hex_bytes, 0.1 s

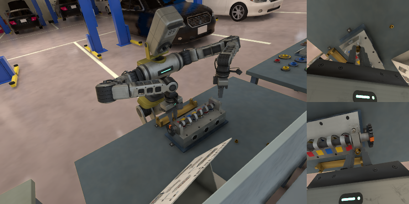R 25 599 681, 0 100 0, -81 0 -59, 22. L 309 564 799, 0 100 -1, -21 -1 -98, 12. Base. Camera 758, -8 57 82, 99 14 0

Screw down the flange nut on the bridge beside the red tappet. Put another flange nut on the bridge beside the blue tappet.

8008008007FF802576CCB7FD80183B80D7FF800FFE800800800
